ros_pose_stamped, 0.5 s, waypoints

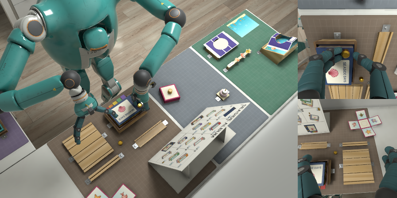R 489 -253 994, 63 -3 -77, -1 -100 3, 126, tips 0 -93 133, 12 92 135, -12 91 135. L 465 -4 878, -1 0 -100, 100 -5 -1, 26, tips 0 22 146, 12 -21 147, -12 -21 147. Base. Camera 913 -425 2016, -34 36 -87, 65 76 6
right_pose: {position: {x: 0.4891, y: -0.2530, z: 0.9940}, orientation: {x: 0.942, y: -0.002, z: 0.335, w: 0.014}}
right_gripper: {position: 0.1261}
right_thumb: {thumb_x: 0.0000, thumb_y: -0.0927, thumb_z: 0.1334}
right_index: {index_x: 0.0115, index_y: 0.0919, index_z: 0.1350}
right_middle: {middle_x: -0.0115, middle_y: 0.0911, middle_z: 0.1353}
left_pose: {position: {x: 0.4648, y: -0.0040, z: 0.8776}, orientation: {x: -0.724, y: -0.689, z: 0.002, w: 0.005}}
left_gripper: {position: 0.0261}
left_thumb: {thumb_x: 0.0000, thumb_y: 0.0221, thumb_z: 0.1456}
left_index: {index_x: 0.0115, index_y: -0.0209, index_z: 0.1467}
left_middle: {middle_x: -0.0115, middle_y: -0.0213, middle_z: 0.1470}
base: {forward: 0.0000, left: 0.0000, turn_left: 0.000}

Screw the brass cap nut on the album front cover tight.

right_pose: {position: {x: 0.4893, y: -0.2531, z: 0.9945}, orientation: {x: 0.942, y: -0.002, z: 0.336, w: 0.014}}
right_thumb: {thumb_x: 0.0000, thumb_y: -0.0937, thumb_z: 0.1335}
right_index: {index_x: 0.0115, index_y: 0.0918, index_z: 0.1350}
right_middle: {middle_x: -0.0115, middle_y: 0.0908, middle_z: 0.1352}
left_pose: {position: {x: 0.4636, y: -0.0016, z: 0.8775}, orientation: {x: -0.248, y: -0.969, z: 0.000, w: 0.004}}
left_gripper: {position: 0.0250}
left_thumb: {thumb_x: 0.0000, thumb_y: 0.0206, thumb_z: 0.1455}
left_index: {index_x: 0.0115, index_y: -0.0201, index_z: 0.1466}
left_middle: {middle_x: -0.0115, middle_y: -0.0200, middle_z: 0.1460}
base: {forward: 0.0008, left: 0.0004, turn_left: 0.000}
